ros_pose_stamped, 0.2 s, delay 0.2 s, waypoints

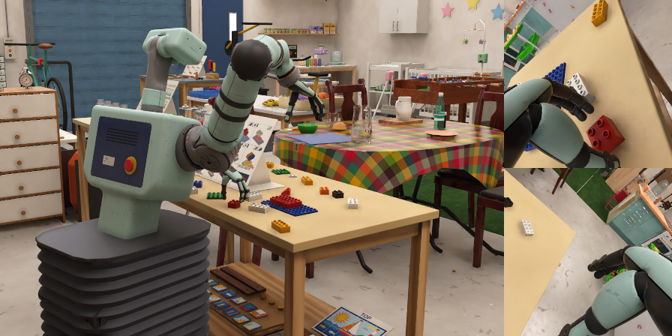R 372 -312 342, 0 0 -100, 91 -42 0, 81, tips 13 -10 103, 18 89 104, 3 90 105. L 451 30 33, 0 0 -100, -21 98 0, 54, tips 13 -3 105, 18 -70 105, 3 -70 105. Base. Camera -1006 -1324 563, 74 64 -21, 66 -75 0
right_pose: {position: {x: 0.3716, y: -0.3115, z: 0.3415}, orientation: {x: 0.843, y: 0.537, z: 0.000, w: 0.001}}
right_gripper: {position: 0.0806}
right_thumb: {thumb_x: 0.0126, thumb_y: -0.0104, thumb_z: 0.1033}
right_index: {index_x: 0.0178, index_y: 0.0890, index_z: 0.1043}
right_middle: {middle_x: 0.0034, middle_y: 0.0896, middle_z: 0.1053}
left_pose: {position: {x: 0.4509, y: 0.0303, z: 0.0332}, orientation: {x: 0.105, y: -0.994, z: -0.002, w: 0.001}}
left_gripper: {position: 0.0538}
left_thumb: {thumb_x: 0.0129, thumb_y: -0.0034, thumb_z: 0.1048}
left_index: {index_x: 0.0177, index_y: -0.0698, index_z: 0.1053}
left_middle: {middle_x: 0.0035, middle_y: -0.0697, middle_z: 0.1052}
base: {forward: 0.0000, left: 0.0000, turn_left: 0.000}

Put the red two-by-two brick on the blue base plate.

right_pose: {position: {x: 0.3717, y: -0.3112, z: 0.3416}, orientation: {x: 0.843, y: 0.538, z: 0.001, w: -0.001}}
right_thumb: {thumb_x: 0.0126, thumb_y: -0.0103, thumb_z: 0.1033}
left_pose: {position: {x: 0.4510, y: 0.0305, z: 0.0251}, orientation: {x: 0.105, y: -0.994, z: 0.002, w: -0.002}}
left_gripper: {position: 0.0415}
left_thumb: {thumb_x: 0.0129, thumb_y: -0.0089, thumb_z: 0.1048}
left_index: {index_x: 0.0177, index_y: -0.0618, index_z: 0.1054}
left_middle: {middle_x: 0.0035, middle_y: -0.0617, middle_z: 0.1053}
